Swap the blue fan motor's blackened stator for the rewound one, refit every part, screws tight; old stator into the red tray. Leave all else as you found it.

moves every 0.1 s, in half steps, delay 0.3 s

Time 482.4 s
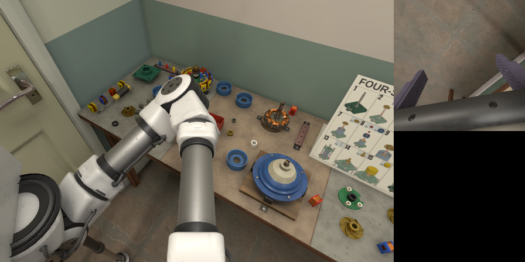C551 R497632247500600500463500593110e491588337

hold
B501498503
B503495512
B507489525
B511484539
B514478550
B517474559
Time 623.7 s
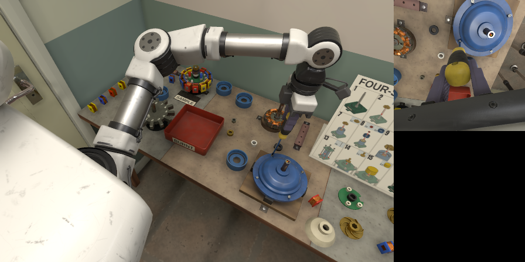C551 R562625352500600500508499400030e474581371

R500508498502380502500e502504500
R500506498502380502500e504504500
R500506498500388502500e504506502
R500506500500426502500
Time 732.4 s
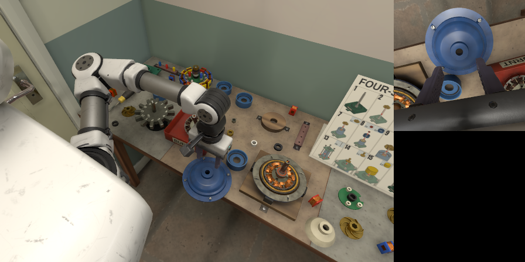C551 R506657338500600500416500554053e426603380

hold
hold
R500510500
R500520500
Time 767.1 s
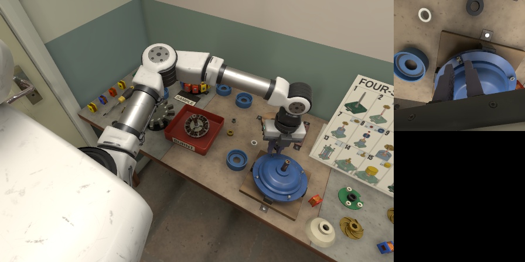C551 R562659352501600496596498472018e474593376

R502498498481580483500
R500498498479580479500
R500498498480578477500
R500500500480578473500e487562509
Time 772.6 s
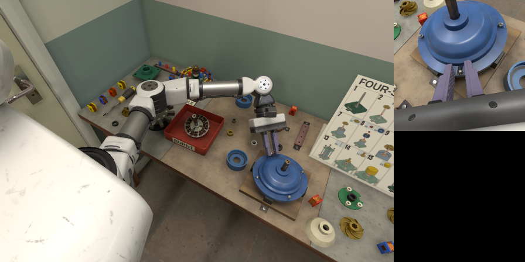C551 R563663352518565427403500476018e462626382

hold
hold
R500500500500500500497
hold
R500498500500500500497
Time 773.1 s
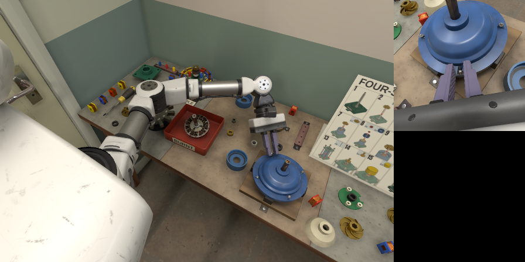C551 R563663352519565427403500475012e462626382

hold
R500500500500500500497
hold
hold
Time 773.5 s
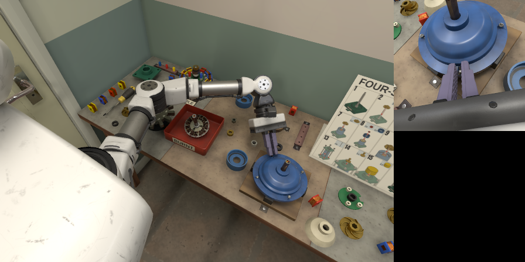C551 R563663352519565427403500475008e462625382

hold
R500490502508500503500
R500480504516500505500
R500476504517492515500
R500480504512480525500
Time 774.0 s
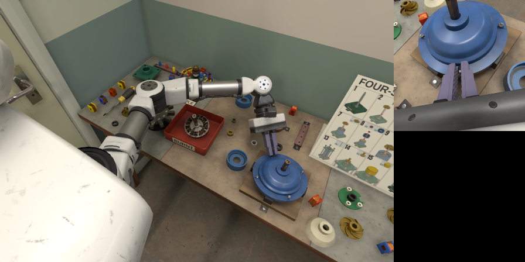C551 R563663352519567428403500475008e462624382

R500484502509464539500
R498488502507450551500
R498492502504440554500
R500494504504436554500
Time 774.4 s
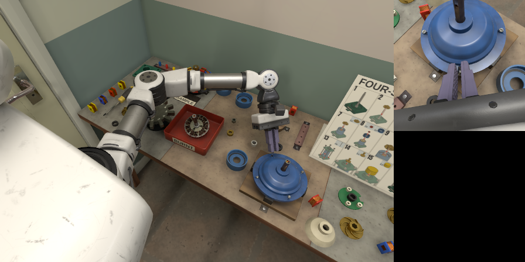C551 R563659353515576437409487462008e463614382

R500494504504436554500e517434485
R500494502505434552500
R500496502505432550500
R500498502505430548500
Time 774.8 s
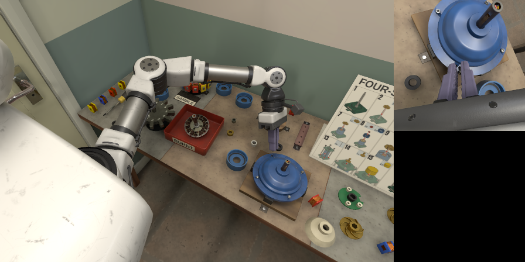C551 R562657353509584446451456424008e466601380

R500498502505430544500
R500500502503428542500e511472489
R500502500501428542500e508490495
R500504500499428542500e506500498
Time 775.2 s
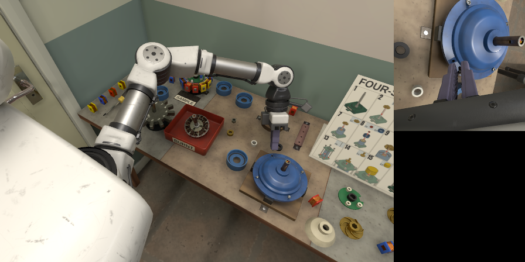C551 R562657353505588453510452413008e470590376

R500502500499428540500e504498498
R500504500499426538500e502498498
R502504500499426538500e502498498
R502506498497426538500e504502500
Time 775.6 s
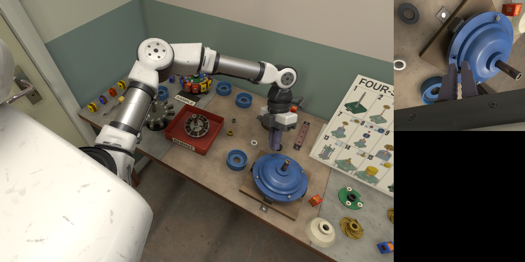C551 R562657353503589454564463433008e471588375

R502506498497426538500e502500500
R500508498498428536500e502502500
R500506500498440532500e502498498
R500508500498452524500
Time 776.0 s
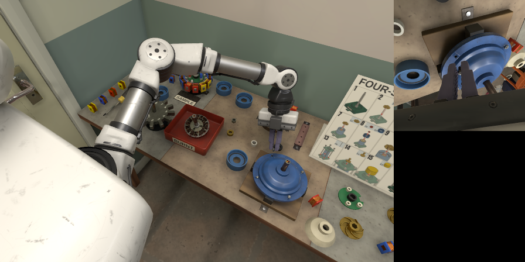C551 R563659353504589455596485477008e472588375

R502510500499470516500
R500514500499486508500
R500516500
R500516500
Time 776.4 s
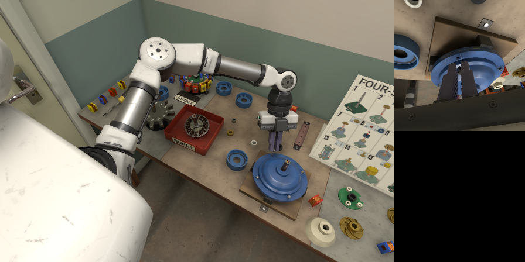C551 R563660353503589455600500507008e473587374

R500510500
hold
hold
hold
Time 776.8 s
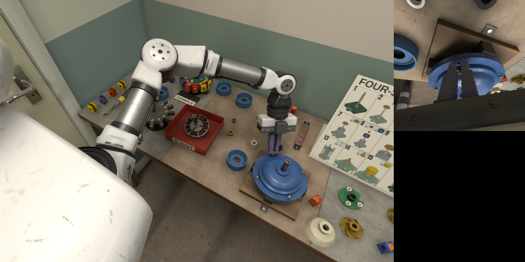C551 R563663353503589455600500507008e473589375

R500502500
hold
R498504498
hold
R500502500
hold
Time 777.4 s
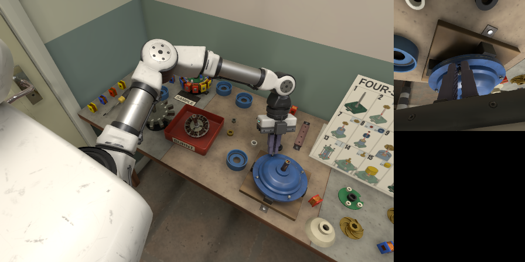C551 R563663353503589455600500507008e473589375

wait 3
R500502500
R500504500
R500504500
R500504500
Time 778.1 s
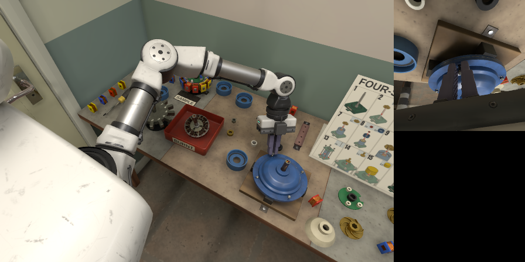C551 R563664353503589455600500507008e473589375

hold
R500504500
hold
R500504500
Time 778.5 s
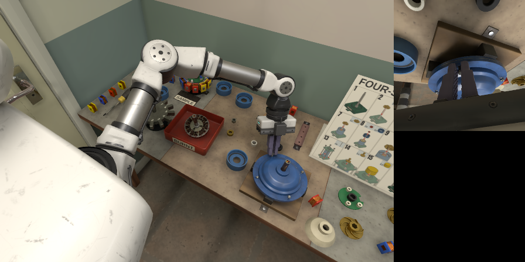C551 R563665353503589455600500507008e473589375

R500504500
hold
R500500500
hold
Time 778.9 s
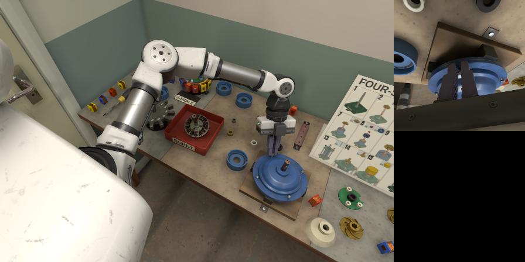C551 R563665353503589455600500507008e473590375

hold
hold
hold
hold
R500500500500500500510
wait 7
R498486502508500501500e494488498
